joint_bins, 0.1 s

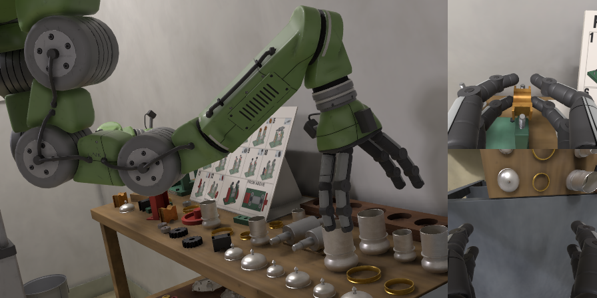R joints 45 -23 90 59 119 149 74, 380 -498 184, 14 -15 -98, 99 1 14, 126, tips 18 -74 147, 18 74 147, -18 74 147, -18 -74 147. L joints 53 2 55 39 84 -66 36, 611 577 174, 96 1 -27, 1 -100 0, 14, tips 19 18 144, 18 -13 144, -18 -19 146, -18 19 146. Torso joints 707. Base. Camera -186 -1103 430, 48 86 -16, 85 -50 -17

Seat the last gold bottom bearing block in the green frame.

128 128 128 128 128 128 128 255 128 128 128 128 128 128 128 128 128 128 128 128 128 128 128 128 128 128 128 0 128 117 123 128 143 120 128 143 119 128 114 119 128 128 128 128
